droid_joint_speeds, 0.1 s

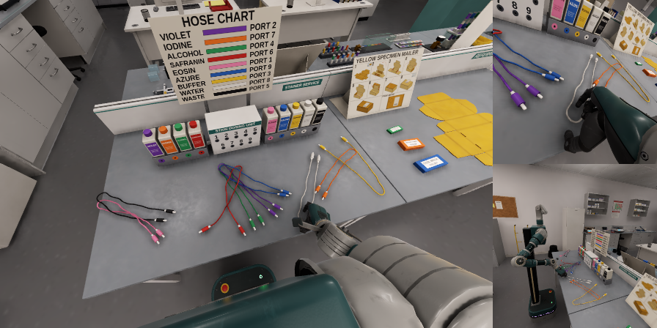R joints -52 38 2 130 -9 -49 80, 258 -283 829, 12 17 -98, 81 -58 0, 33, tips 15 15 117, 15 83 119, 7 44 72, -10 41 62, -21 39 58. Torso joints 803. Base. Head -15 56. Camera 117 -22 1513, 54 -14 -83, -26 -97 0

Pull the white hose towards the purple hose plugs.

[-0.06, 0.02, 0.06, 0.10, 0.04, -0.05, -0.01, 0.38, -0.005, -0.020, -0.003, -0.001, 0.019, 0.001, 0.000, 0.000, 0.000, 0.000, 0.000, 0.000, 0.000, 0.000, 0.000, 0.000, 0.000, 0.000, 0.00, 0.00, 0.00]
